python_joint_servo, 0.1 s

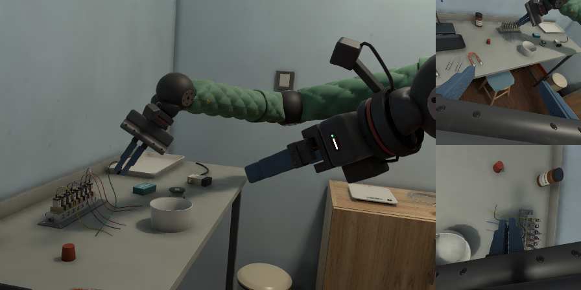R joints 71 24 -74 89 -122 65 -44, 929 61 146, 45 34 -82, 82 20 53, 5. L joints -5 48 22 137 -102 68 -6, 592 381 262, 67 -57 -48, -62 -78 8, 110. Torso joints 767. Camera 618 873 366, 12 -98 -18, -99 -14 7
right.servo_j([1.245, 0.421, -1.297, 1.547, -2.134, 1.139, -0.764])
right.gripper.move(0.005)
left.servo_j([-0.095, 0.832, 0.386, 2.384, -1.779, 1.180, -0.110])
left.gripper.move(0.110)
torso.move(0.767)

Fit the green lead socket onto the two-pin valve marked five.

right.servo_j([1.289, 0.412, -1.334, 1.490, -2.095, 1.157, -0.942])
right.gripper.move(0.000)
